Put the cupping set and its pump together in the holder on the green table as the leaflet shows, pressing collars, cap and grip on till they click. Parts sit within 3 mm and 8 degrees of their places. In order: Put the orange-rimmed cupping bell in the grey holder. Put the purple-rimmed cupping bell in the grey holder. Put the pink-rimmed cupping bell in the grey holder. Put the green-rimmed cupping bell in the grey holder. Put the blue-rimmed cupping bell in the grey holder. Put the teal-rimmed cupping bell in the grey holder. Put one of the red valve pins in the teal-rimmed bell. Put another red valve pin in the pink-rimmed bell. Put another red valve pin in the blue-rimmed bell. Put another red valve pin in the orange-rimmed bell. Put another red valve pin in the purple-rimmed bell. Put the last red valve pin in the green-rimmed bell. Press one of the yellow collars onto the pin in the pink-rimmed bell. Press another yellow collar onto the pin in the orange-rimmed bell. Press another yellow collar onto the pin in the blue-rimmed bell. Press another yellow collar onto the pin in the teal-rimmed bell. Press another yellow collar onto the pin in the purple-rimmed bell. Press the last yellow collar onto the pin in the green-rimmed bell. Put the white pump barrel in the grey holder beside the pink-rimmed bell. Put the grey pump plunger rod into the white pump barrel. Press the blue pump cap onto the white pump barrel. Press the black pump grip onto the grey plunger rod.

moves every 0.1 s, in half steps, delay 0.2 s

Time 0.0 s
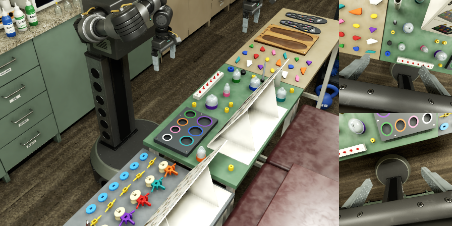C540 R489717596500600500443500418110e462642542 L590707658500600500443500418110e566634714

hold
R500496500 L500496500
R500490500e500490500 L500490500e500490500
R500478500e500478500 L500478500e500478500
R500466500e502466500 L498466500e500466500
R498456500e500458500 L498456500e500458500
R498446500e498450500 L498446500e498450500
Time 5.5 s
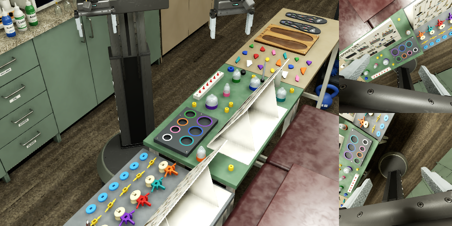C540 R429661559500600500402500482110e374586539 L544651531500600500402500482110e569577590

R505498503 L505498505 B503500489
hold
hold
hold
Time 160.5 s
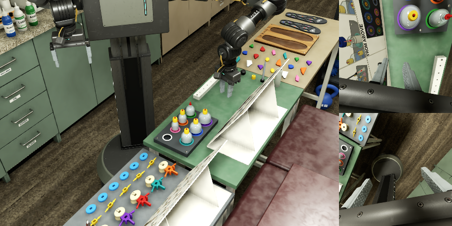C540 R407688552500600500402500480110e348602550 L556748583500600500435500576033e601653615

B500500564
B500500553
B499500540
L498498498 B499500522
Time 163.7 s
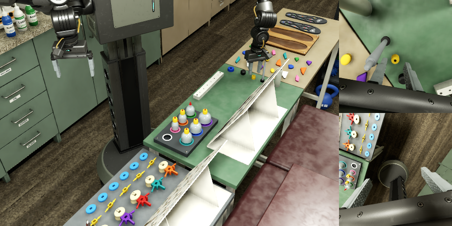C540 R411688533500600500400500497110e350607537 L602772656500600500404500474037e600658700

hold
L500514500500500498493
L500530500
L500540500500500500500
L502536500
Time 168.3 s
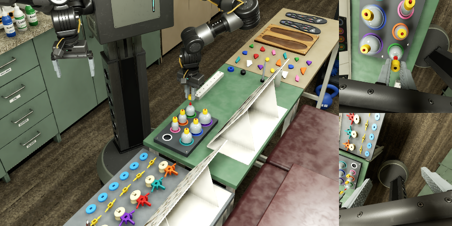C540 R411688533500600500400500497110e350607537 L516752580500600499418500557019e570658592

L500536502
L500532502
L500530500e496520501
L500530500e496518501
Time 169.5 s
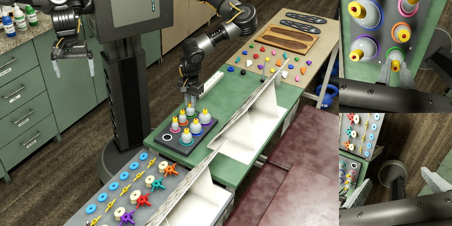C540 R410688533500600500400500497110e350607537 L516763580500600499418501557019e569667592

L498496502500500500500
hold
L500498500
hold
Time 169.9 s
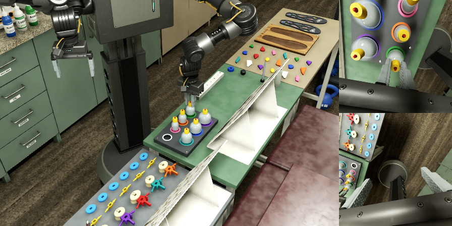C540 R411688533500600500400500497110e350607537 L516762580500600499418500557019e569666592

L500502500
L500506500
L500510500
L500508500
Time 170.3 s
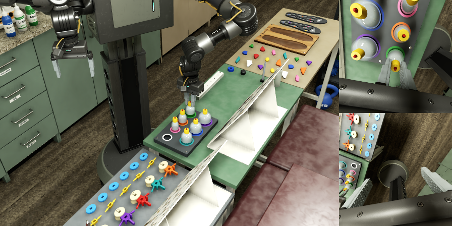C540 R411688533500600500400500497110e350607537 L516761580500600499418500557019e569666592

L500504500500500500514
hold
hold
hold
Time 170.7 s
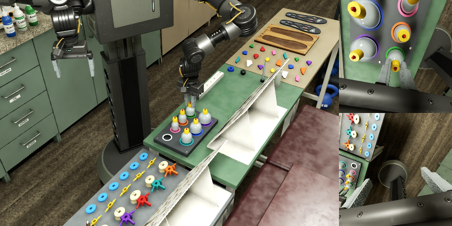C540 R411688533500600500400500497110e350607537 L516763580500600499418500557019e569667592

hold
hold
L500488502
L500468502
L518456509500500500514
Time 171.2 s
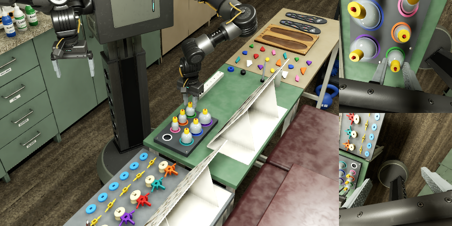C540 R411688533500600500400500497110e350607537 L516763580500600499418500557033e569667592

L548458525
L582472542e577464563
L600484555
L608490558
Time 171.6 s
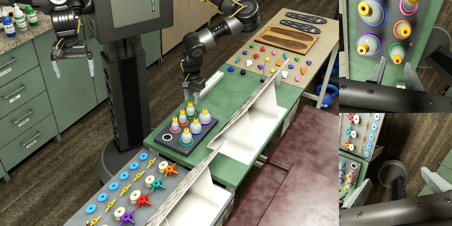C540 R410688532500600500400500497110e350607537 L519756582500600499418501557047e572662595

L609492560
L608492558
L606492558
L606494558
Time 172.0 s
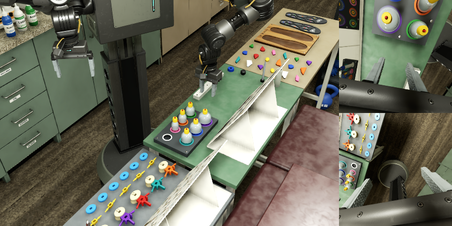C540 R411688533500600500400500497110e350607537 L538754592500600499418500557047e589657612

L606494558e550482626
L609494560e543480629
L606492558e532480625
L606492558
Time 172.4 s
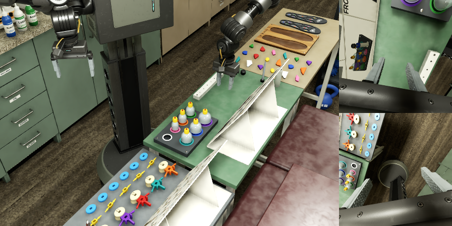C540 R411688533500600500400500497110e350607537 L558753602500600499418500557047e601655636

L606492558
L608492558
L608492558
L606492558500500500500
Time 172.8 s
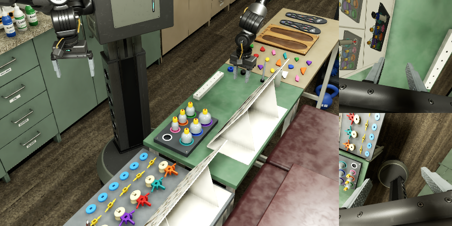C540 R411688533500600500400500497110e350607537 L579751613500600499418500557047e606652659

L606494558
L606492558
L606492556e494494554
L604492556
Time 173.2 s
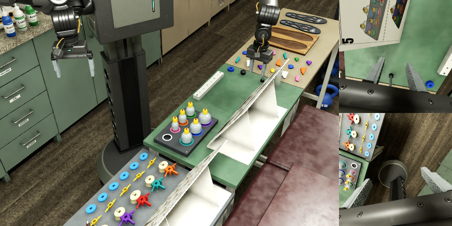C540 R411688533500600500400500497110e350607537 L599750624499600499418500557047e606652678

L604494556
L591502550
L568516536
L538520520
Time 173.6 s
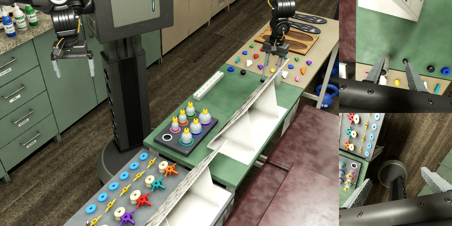C540 R411688533500600500400500497110e350606537 L619748635500600499418500557047e604652687

L518514509
L504504501
hold
hold
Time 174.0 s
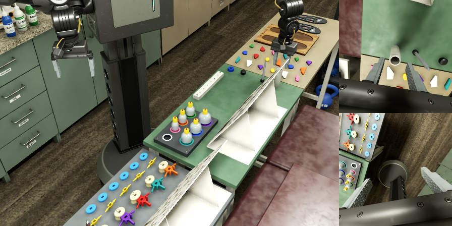C540 R411688533500600500400500497110e350606537 L629751640500600499418500557047e604653688

L498522500500500500491
L500546500
L500562500
L500556498
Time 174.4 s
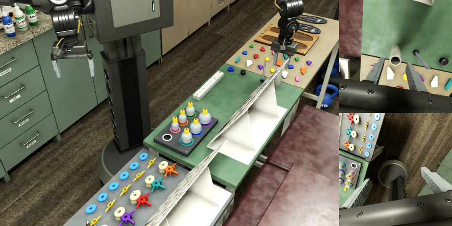C540 R411688533500600500400500497110e350606537 L628752640500600499418501557047e604653687

L498538500
L498518500
L500504500
hold
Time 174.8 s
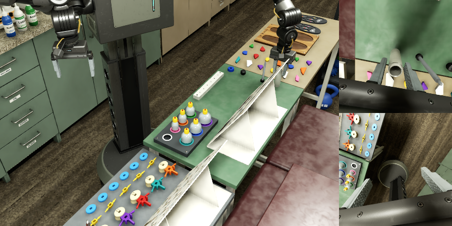C540 R411688533500600500400500497110e350606537 L628763639500600499418500557038e605656683

L500500500500500500479
hold
hold
hold
